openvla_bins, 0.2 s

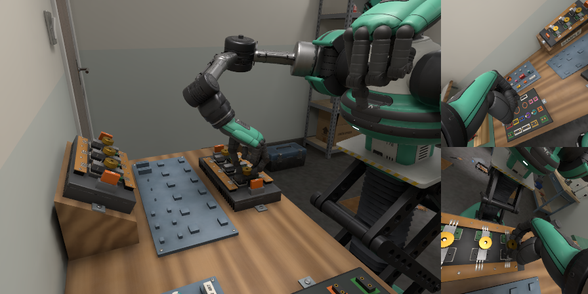R 64 52 707, 1 92 38, 100 1 -4, 18, tips 14 30 124, 23 64 125, 7 63 124, -10 41 57, -21 41 52. L 181 -58 360, 0 93 38, 93 -14 35, 0, tips 21 -44 81, 17 -48 125, 6 -43 74, -10 -40 66, -22 -38 60. Base. Camera 387, 0 -93 -38

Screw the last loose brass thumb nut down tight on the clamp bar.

128 128 128 127 212 162 10 128 128 128 128 128 128 128 128 128 127 129 128 128 128 128 128 128 128 128 128 128 0 128 128 128 128 128 128 128 128 128 128 128 128 128 128 128 128 128 128
